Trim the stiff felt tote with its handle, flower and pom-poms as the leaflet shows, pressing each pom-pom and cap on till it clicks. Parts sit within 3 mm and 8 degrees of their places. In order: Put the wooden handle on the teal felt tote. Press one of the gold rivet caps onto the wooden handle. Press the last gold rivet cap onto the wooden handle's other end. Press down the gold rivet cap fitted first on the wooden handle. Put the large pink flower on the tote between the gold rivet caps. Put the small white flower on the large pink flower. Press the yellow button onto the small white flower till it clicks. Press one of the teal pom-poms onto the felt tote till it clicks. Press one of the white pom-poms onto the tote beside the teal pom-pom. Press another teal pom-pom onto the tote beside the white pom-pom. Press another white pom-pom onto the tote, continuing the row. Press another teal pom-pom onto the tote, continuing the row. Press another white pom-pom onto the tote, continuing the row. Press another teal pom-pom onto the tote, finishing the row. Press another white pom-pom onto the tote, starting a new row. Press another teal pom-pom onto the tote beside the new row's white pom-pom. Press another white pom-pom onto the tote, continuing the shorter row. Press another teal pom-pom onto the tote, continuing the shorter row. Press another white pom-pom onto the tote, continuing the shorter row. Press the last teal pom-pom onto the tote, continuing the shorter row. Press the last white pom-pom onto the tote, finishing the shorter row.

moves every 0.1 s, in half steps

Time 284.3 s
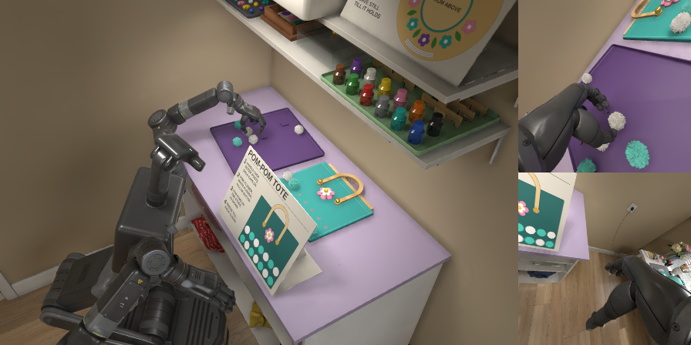C543 R461755405500600500600500495096t515488623i521606624m504606625r487607622l472604602e387750364 L485798636500600500400500493044t515483624i524424625m506423625r490460566l478461560e391781629

hold
L499518499
L500536497
L500546500t500495500i500503500m500503500l501500499
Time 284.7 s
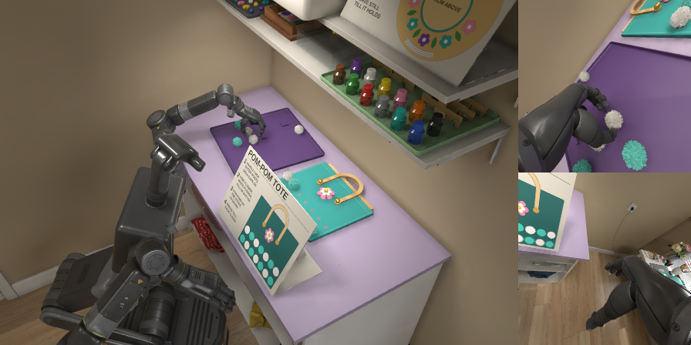C543 R461755405500600500600500495096t515488623i521606624m504606625r487607622l472604602e387750364 L485803636500600500400500493044t515483624i524424625m506423625r490460566l478461560e389781628

L501540499t500498500i500502500m500502500l501500500
L500524500t500494499i500503499m500503499l500500499
L499508499t500501500i500499500m501500500l500501500
Li500499500m500499500l500501500
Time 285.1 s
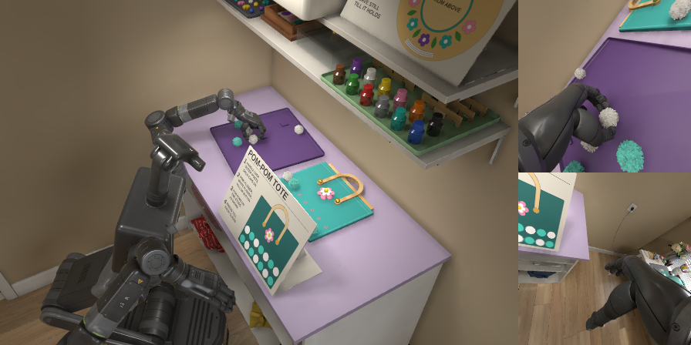C543 R461755405500600500600500495096t515488623i521606624m504606625r487607622l472604602e387750364 L485807636500600500400500493038t515479624i524426625m507426625r490460566l479461559e387782628

Lt500500501i500502501m500502501l500500501
L501498499t500493500i500508500m500508500l500499500
Lt500497500i500502500m500502500
Lt501485497i499507499m500507498r500500498l500500498
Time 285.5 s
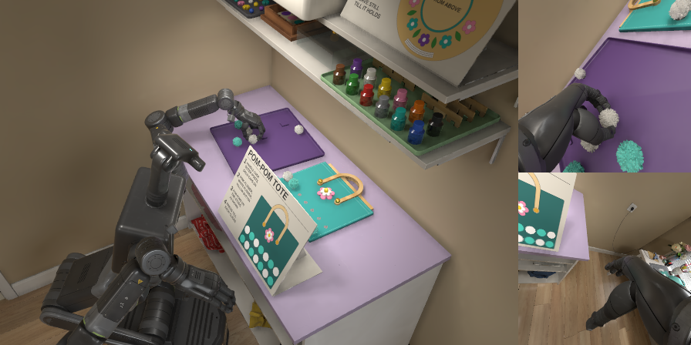C543 R461755405500600500600500495096t515488623i521606624m504606625r487607622l472604602e387750364 L485807636500600500400500493033t515477624i524429626m506429626r490460566l478461559e387782628

Lt502473491i498512496m499512495r500500497l501500497
Lt503466487i498518495m499517493
Lt503468488r500500497l501499497
Li498518495m500517494r500500497
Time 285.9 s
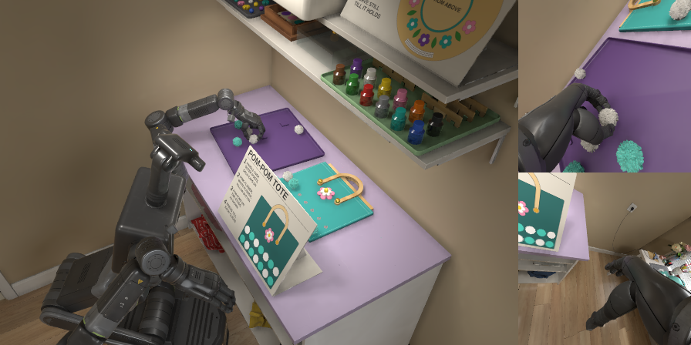C543 R461755405500600500600500495096t515488623i521606624m504606625r487607622l472604602e387750364 L485807636500600500400500493028t515473624i524430625m506430625r490460562l479460556e387782628

Ll500500498
Lt503468488r500500497l500500498
Ll500500498
hold
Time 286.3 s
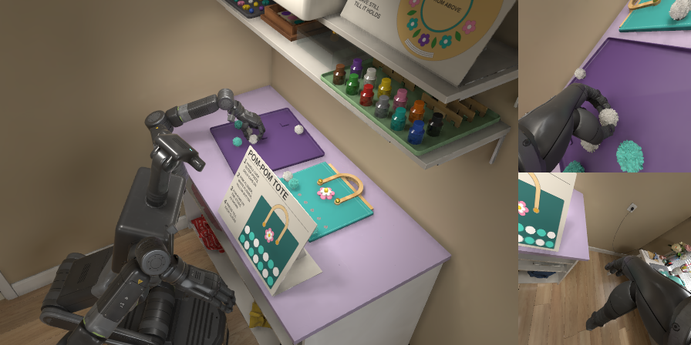C543 R461755405500600500600500495096t515488623i521606624m504606625r487607622l472604602e387750364 L485807636500600500400500493028t515474624i524431625m506431625r491460559l479460553e387782628

L500484500r500499498l500499498
L501458499
L506436486
L519428464r499499499l500499499e540494512
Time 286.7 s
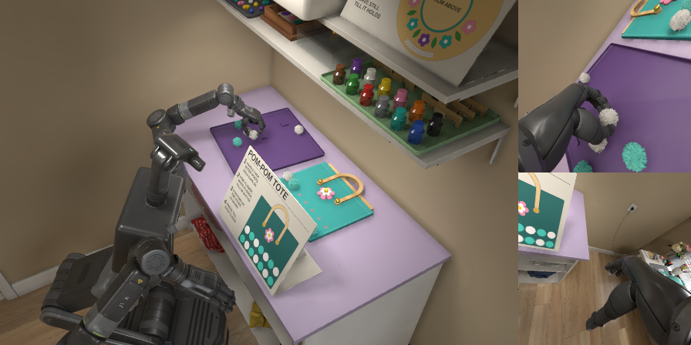C543 R461755405500600500600500495096t515488623i521606624m504606625r487607622l472604602e387750364 L486799634500600500400500493028t515474624i524431625m506431625r491459557l478459552e390781628

L533444438e550494514
L547470415
L555490399t503468488r500499499
L558500394
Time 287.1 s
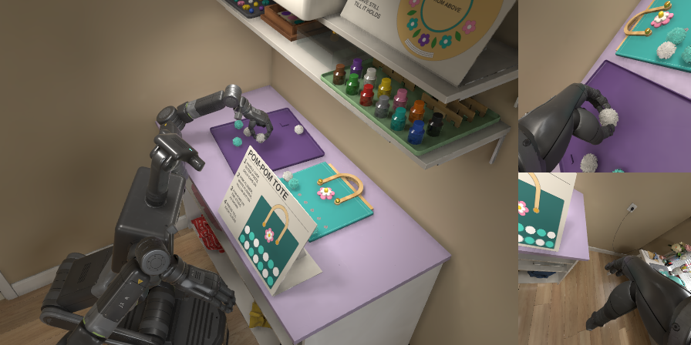C543 R461755405500600500600500495096t515488623i521606624m504606625r487607622l472604602e387750364 L495793618500600500400500493028t515474624i524431625m506431625r490458556l478458551e400779631

L559498393
L558498394
L556498395
L556498395
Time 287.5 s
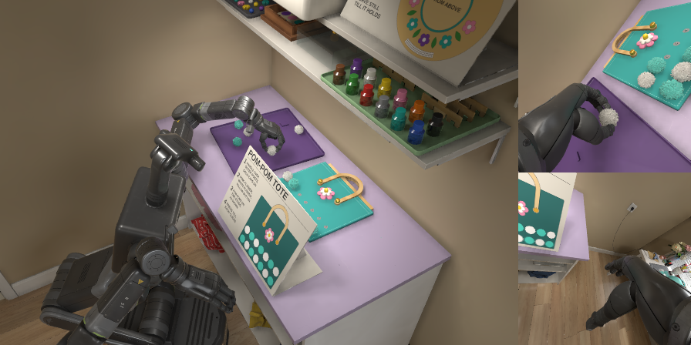C543 R461755405500600500600500495096t515488623i521606624m504606625r487607622l472604602e387750364 L505793600500600500400500493028t515474624i524431625m506431625r490458556l478458551e416775632

L555498394
L557498392
L556500395
L556500395e610484463
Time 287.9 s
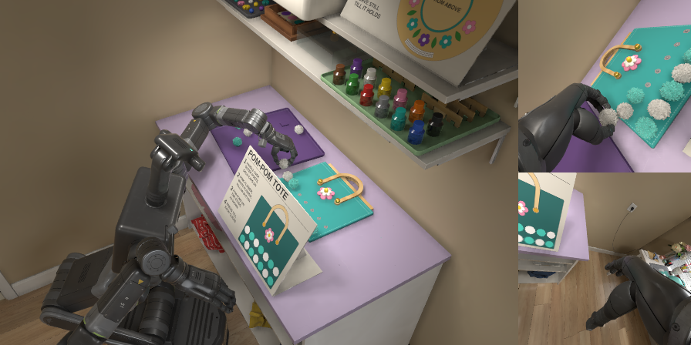C543 R461755405500600500600500495096t515488623i521606624m504606625r487607622l472604602e387750364 L518793577499600500400499493028t515474624i524431625m506431625r490458556l478458551e438773628

L556498395e606480456
L556496395
L549498405
L542498419
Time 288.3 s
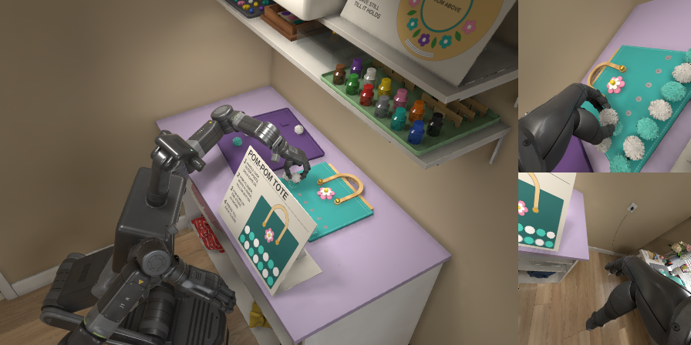C543 R461755405500600500600500495096t515488623i521606624m504606625r487607622l472604602e387750364 L528793557499600500400499493028t515474624i524431625m506431625r490458556l478458551e458769618

L528498445
L511498474
L500498494
hold
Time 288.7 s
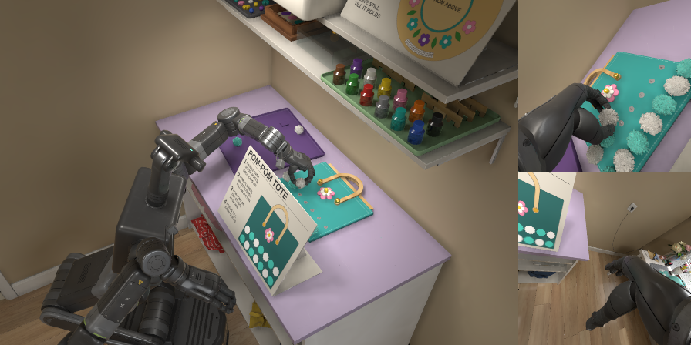C543 R461755405500600501600500495096t515488623i521606624m504606625r487607622l472604602e387750364 L531793552500600500400500493028t515474624i524431625m506431625r490458556l478458551e465769613

hold
hold
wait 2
L497498503
hold
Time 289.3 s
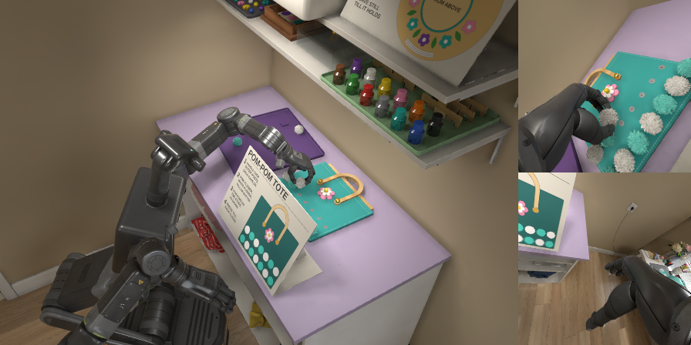C543 R461755405500600501600500495096t515488623i521606624m504606625r487607622l472604602e387750364 L531793552500600500400500493028t515474624i524431625m506431625r490458556l478458551e465769614

hold
hold
L497520500
L496540501
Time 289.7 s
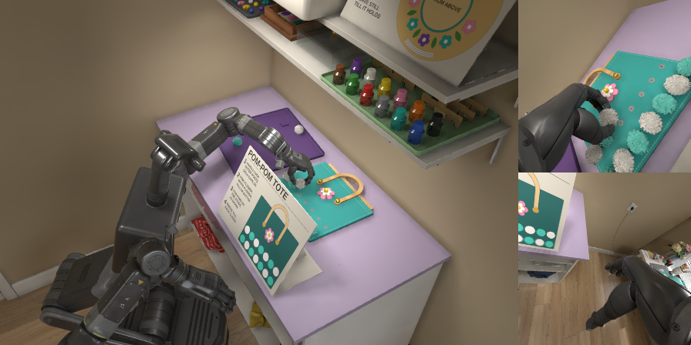C543 R461755405500600501600500495096t515488623i521606624m504606625r487607622l472604602e387750364 L531796552500600500400500493028t515474624i524431625m506431625r490458556l478458551e464769614

L497552503
L497544503
L499536501
L497528500
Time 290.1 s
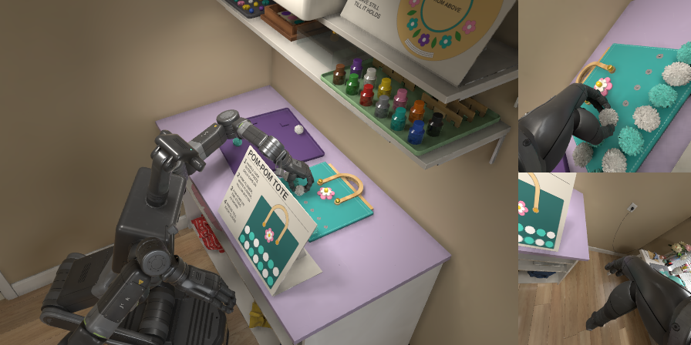C543 R461755405500600501600500495096t515488623i521606624m504606625r487607622l472604602e387750364 L531804552500600500400500493028t515474624i524431625m506431625r490458556l478458551e463773615

L497524500e496504504
L497528500
L499530501
Lt504467487i498516495r500499500
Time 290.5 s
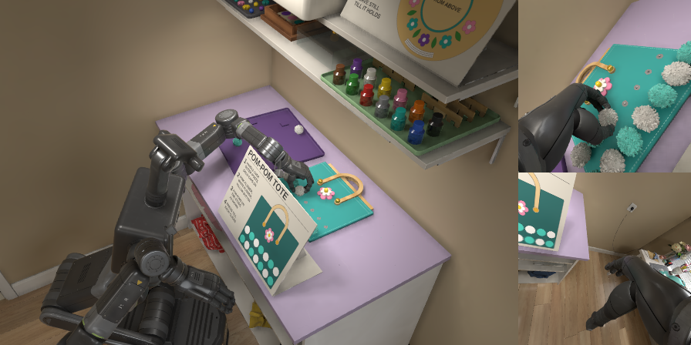C543 R461755404500600501600500495096t515488623i521606624m504606625r487607622l472604602e387750364 L531805552502600500400502493028t515474624i524431625m506431625r490457556l478458551e463773616

hold
hold
L499514501
L499500501
L499492501
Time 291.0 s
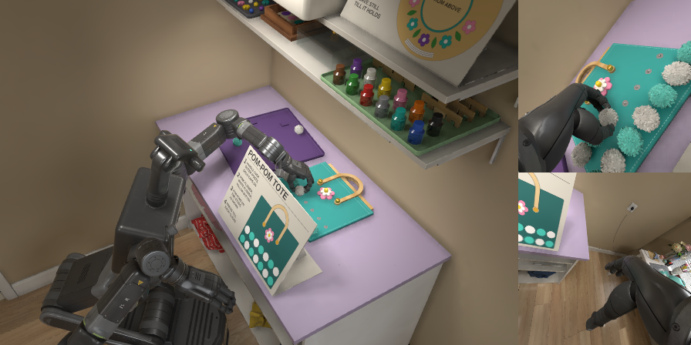C543 R461755405500600501600500495096t515488623i521606624m504606625r487607622l472604602e387750364 L531805552500600500400500493028t515473624i524431625m506431625r490457556l478458551e463773615

L499484501
L497484500
L497484500
hold
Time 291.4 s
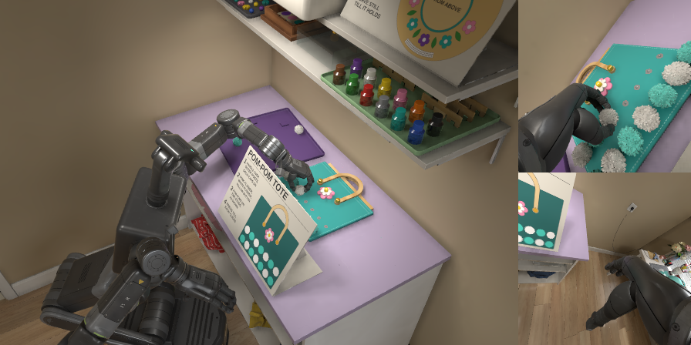C543 R461755405500600500600500495096t515488623i521606624m504606625r487607622l472604602e387750364 L531803552500600500400500493027t515473624i524431625m506431625r490457556l478458551e463772615

hold
Lt503469487m499516493
hold
L499498501t501484495i499508498m500508497
L499506501t501500500i501500500m501500500
L499508501t500501500i500499500m501499500
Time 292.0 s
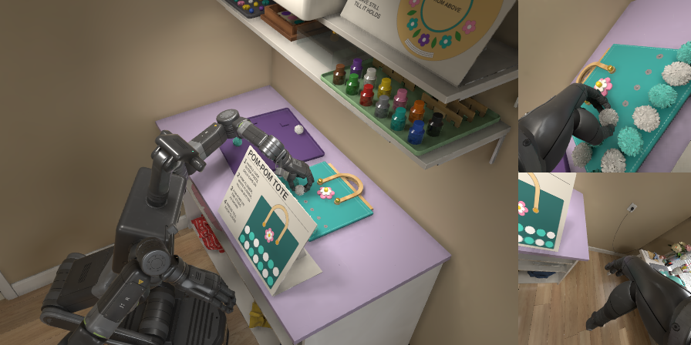C543 R461755405500600501600500495096t515488623i521606624m504606625r487607622l472604602e387750364 L531804552500600500400500493029t515474624i525431625m506430625r490457556l478458551e463773615

Lt500501500i500498500m500498500
L497502500t500501500i499497500m500498500
Lt500502500i500497500m500497500
Lt500506500i500496500m500496500r500502503l501502502
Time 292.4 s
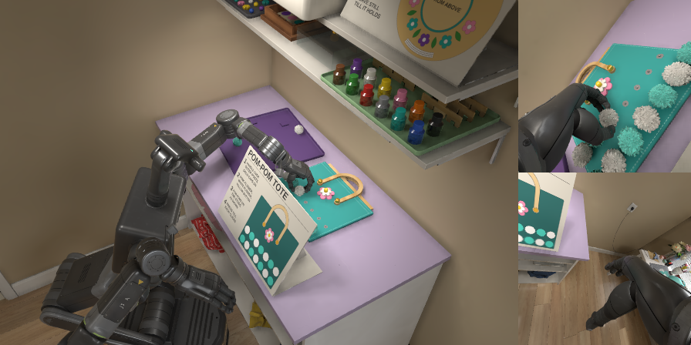C543 R461755405500600501600500495096t515488623i521606624m504606625r487607622l472604602e387750364 L531804552500600500400500493034t515476624i524428625m506428626r490457556l478458551e463773615

Lt500505500i500498500m500498500r500503504l501503503
Lt500503500i499500500r500502506l500502505
L497486506t500503500i499498500m500498500
L498462515l500500503
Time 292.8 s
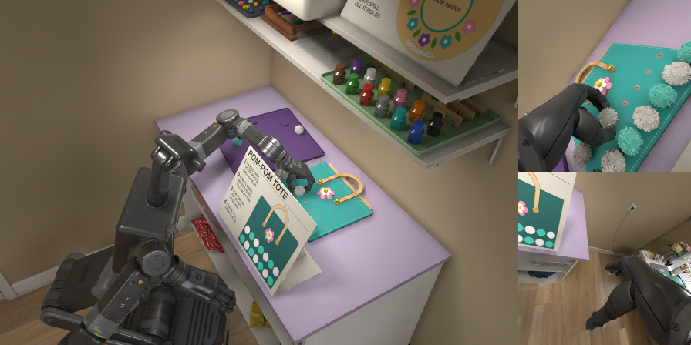C543 R461755405500600501600500495096t515488623i521606624m504606625r487607622l472604602e387750364 L530804552500600500400500493041t515481624i524426625m506425626r490460562l478461556e463773615

L494454544r500500502
L486468580r500500502l501500502
L479488611r500500502
L473498622r500500502l500500502
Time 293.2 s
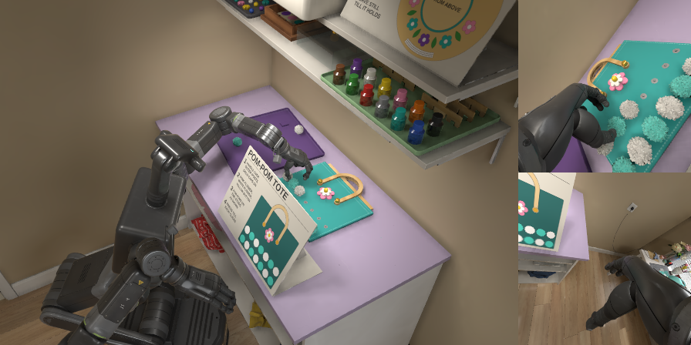C543 R461755405500600501600500495096t515488623i521606624m504606625r487607622l472604602e387750364 L528798565500600500400500493044t515483624i524424625m506423626r490459564l479461558e454772621

L463500620r500500502
L449498611l500500501
L434496600
L424498595
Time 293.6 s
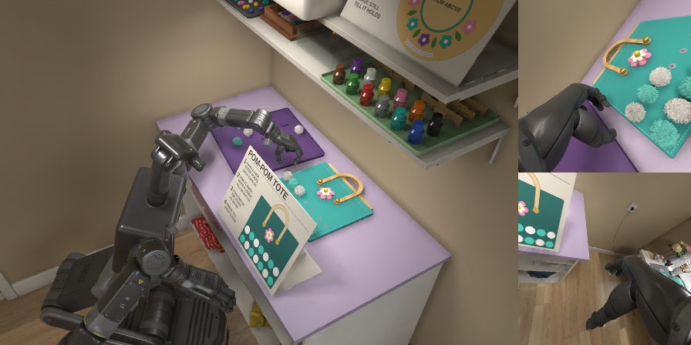C543 R461755405500600501600500495096t515488623i521606624m504606625r487607622l472604602e387750364 L519798588500600500400500493045t515483624i524424625m506423626r490459566l479461559e434774629

L416498592
L412498585e382512512
L409498582
L408498577
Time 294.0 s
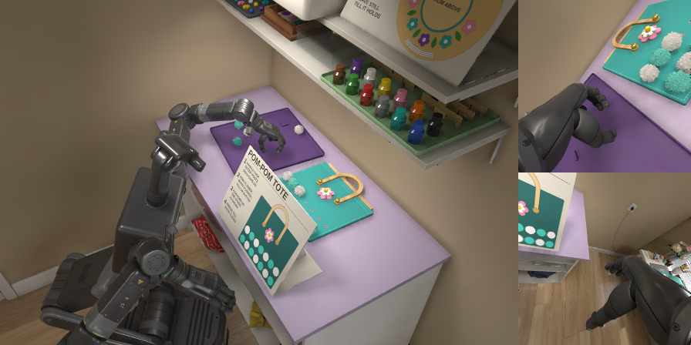C543 R461755405500600501600500495096t515488623i521606624m504606625r487607622l472604602e387750364 L502798605500600500400500493045t515483624i524424625m506423626r490459566l479461559e410776632

L405498577
L403498574e392524479
L403498574
L403498572
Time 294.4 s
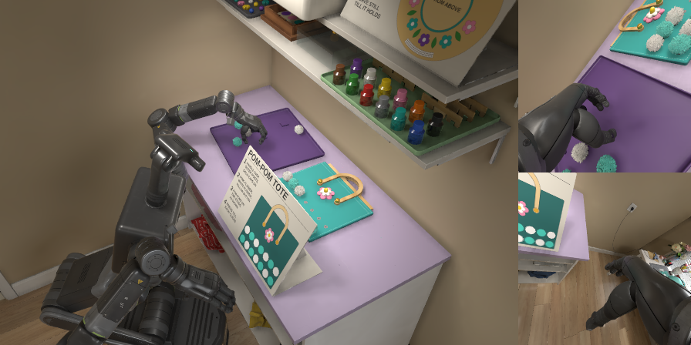C543 R461755405500600500600500495096t515488623i521606624m504606625r487607622l472604602e387750364 L484798620501600500400501493045t515483624i524424625m506423626r490459566l479461559e389780628

L409500566
L422498554
L447498537e460516480
L475498517e483512491
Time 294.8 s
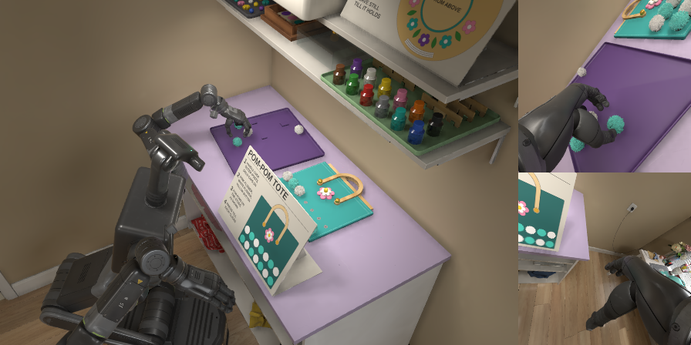C543 R461755405500600501600500495096t515488623i521606624m504606625r487607622l472604602e387750364 L469798630500600500400500493045t515483624i524424625m506423626r490459566l479461559e375784622

hold
hold
hold
hold
hold
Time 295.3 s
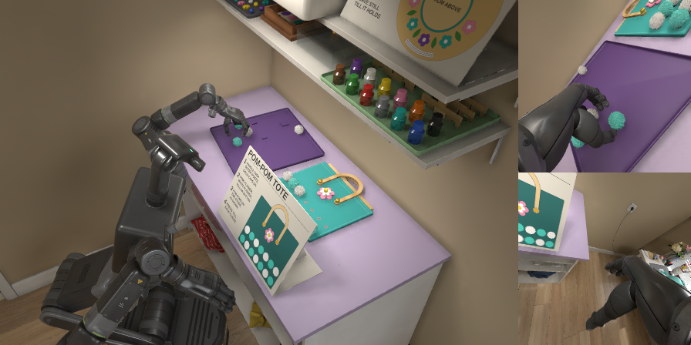C543 R461755405500600500600500495096t515488623i521606624m504606625r487607622l472604602e387750364 L467798632500600500400500493045t515483624i524424625m506423626r490459566l479461559e375784622

hold
L503500497
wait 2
L501498499
hold
L501500499
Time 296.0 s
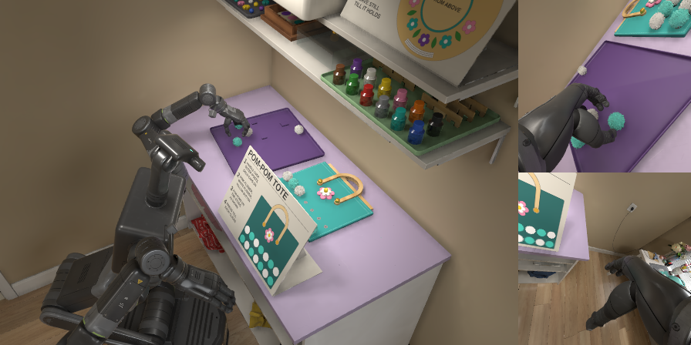C543 R461755405500600500600500495096t515488623i521606624m504606625r487607622l472604602e387750364 L468798631500600500400500493045t515483624i524424625m506423626r490459566l479461559e375784622

L500516500
L500534500t500498500i500502500m500502499
L500544500t501495500m500503499r500500499
L501540499t500498500i500501500m500501500r500501500
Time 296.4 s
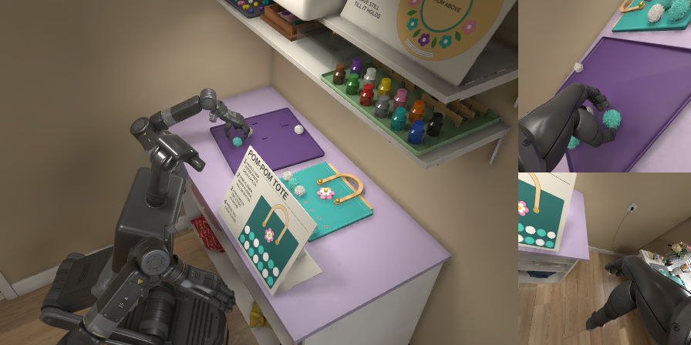C543 R461755405500600500600500495096t515488623i521606624m504606625r487607622l472604602e387750364 L468805631500600500400500493040t515480624i524425625m506425625r490459566l479461559e373785621

L501526499t500495500i500502500m500502500r500500499
Lt500501500i500500501m500500501r500500501
Li500499500
Lt500499500i500502500m500502500
Lt500494501i500506500m500506500
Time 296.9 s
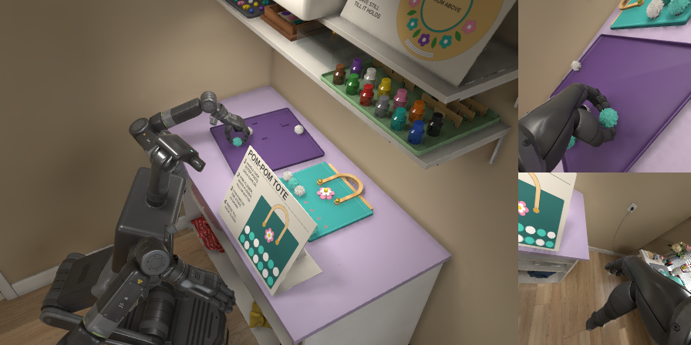C543 R461755405500600500600500495096t515488623i521606624m504606625r487607622l472604602e387750364 L468807631500600500400500493039t515480624i524426625m506426626r490460566l479461560e372785620

Lt500491500i500509500
Lt500496500i500505500m500505500
Lt500494498i500503499m500504498r500500499
Lt502480494i499509497m500510496r500500497l500500498
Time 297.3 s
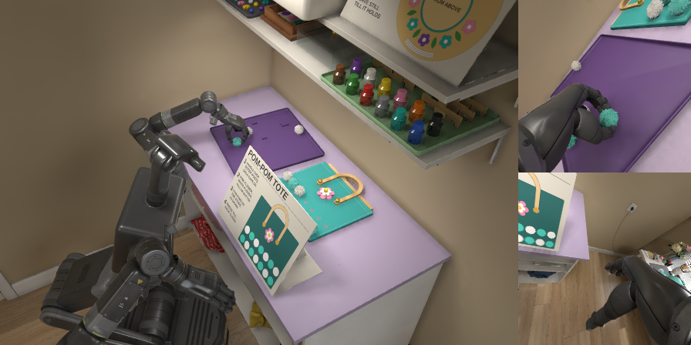C543 R461755405500600500600500495096t515488623i521606624m504606625r487607622l472604602e387750364 L468807631500600500400500493031t515477625i524431626m506430626r490460566l479461560e372785620

Lt503467488i498515495m499515494l501500497
Lt504464487i498517495m499516494r500500497
Lm499517494r500500497l501499497
Lt504466487r500500497
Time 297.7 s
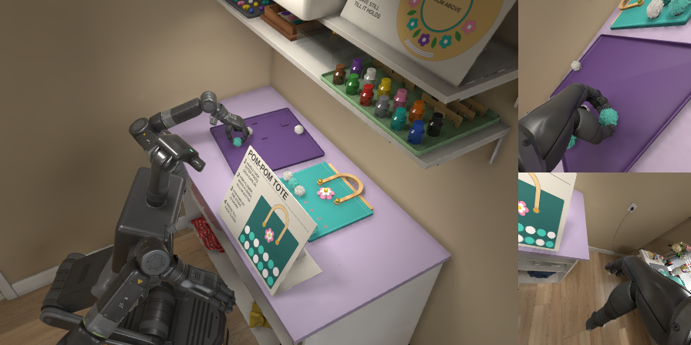C543 R461755405500600500600500495096t515488623i521606624m504606625r487607622l472604602e387750364 L468807631500600500400500493028t515474624i524431625m505431625r490460563l479461556e372785620

Li497518494m500517493r500500497l500500498
Lt504468487i497517495r500500497l500500498
hold
Lt503470488i498516495m500515494r500499497l500499498
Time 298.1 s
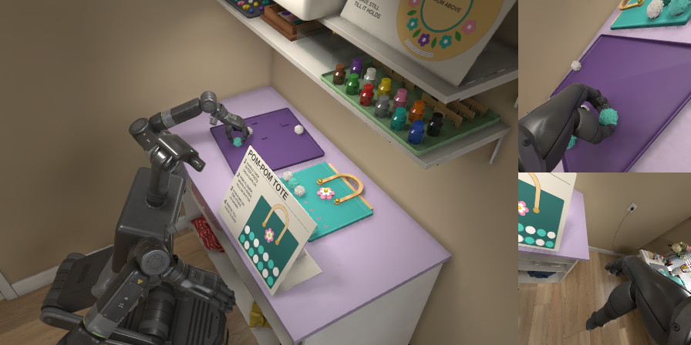C543 R461755405500600500600500495096t515488623i521606624m504606625r487607622l472604602e387750364 L468807631500600500400500493027t515474624i524431625m506431625r491460559l479460553e372785620

L501486499t503470489l500499498
L501460499t503471489e517498509
L509438492r499499499l500499499
L524428476l500499499
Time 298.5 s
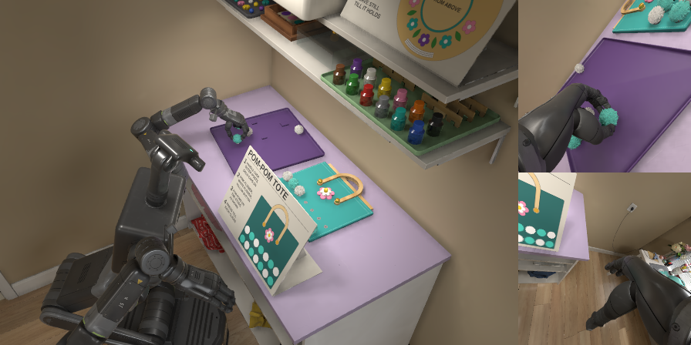C543 R461755405500600500600500495096t515488623i521606624m504606625r487607622l472604602e387750364 L468801631500600500400500493028t515474624i524431625m506431625r490459557l478459552e375785622

L545442454
L566468435t503472490i498515496r500499499
L579490423e575480529
L582498418e582484528
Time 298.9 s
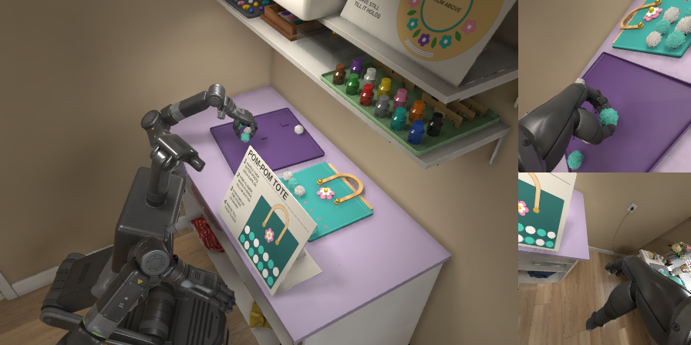C543 R461755405500600500600500495096t515488623i521606624m504606625r487607622l472604602e387750364 L479793620500600500400500493028t515474624i524431625m506431625r490458556l478458551e386780627

L582498418e592482525
L582498418e599482521
L579500418t502473491m500514495r500499500
L578498416
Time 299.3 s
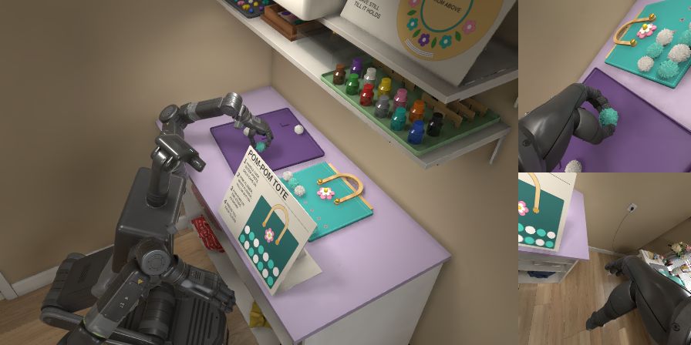C543 R461755405500600500600500495096t515488623i521606624m504606625r487607622l472604602e387750364 L495793604499600500400499493028t515474624i525431625m506431625r490457556l478458551e406777632

L577498415
L574500412i497514496m500513495
L573498410t503473491
L568498409
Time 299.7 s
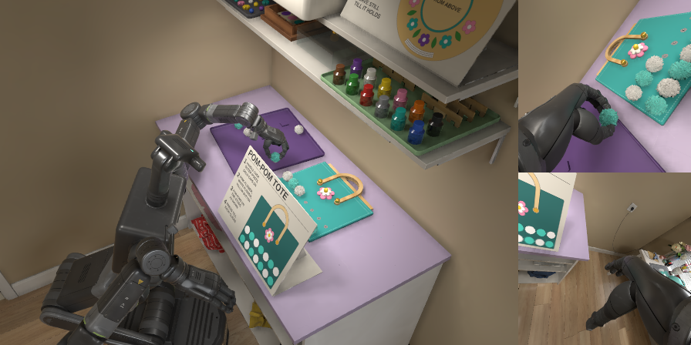C543 R461755405500600500600500495096t515488623i521606624m504606625r487607622l472604602e387750364 L510793587499600500400499493028t515474624i524432625m506431625r490457556l478458551e428774631

L566498406
L562498404e608488462
L557498402t503472490m500514495e603488456
L556496401e599486448
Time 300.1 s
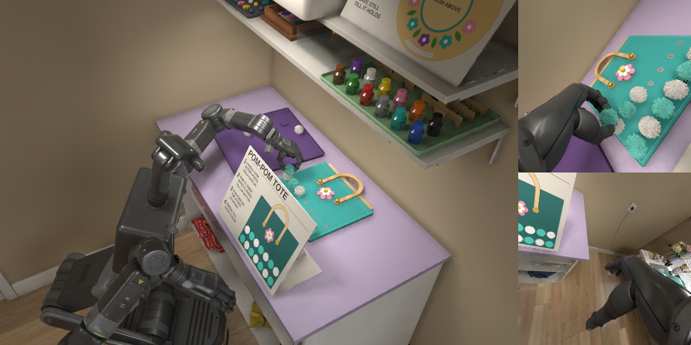C543 R461755405500600500600500495096t515488623i521606624m504606625r487607622l472604602e387750364 L523793568499600500400499493028t515474624i524432625m506431625r490457556l478458551e450772623

L553498401
L550498398
L543498407
L534498421
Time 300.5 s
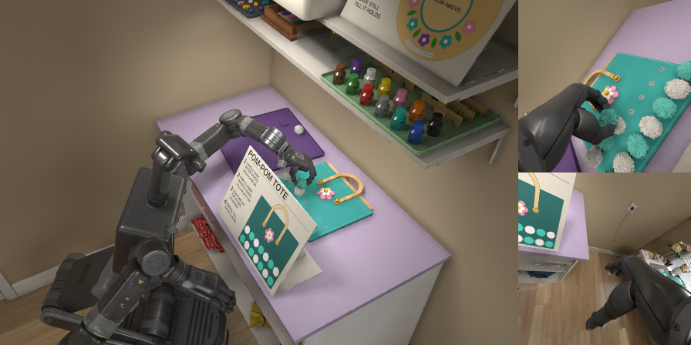C543 R461755405500600500600500495096t515488623i521606624m504606625r487607622l472604602e387750364 L533793549499600500400499493028t515474624i524432625m507431625r490457556l478458551e468770611

L521498446
L510498472
hold
hold
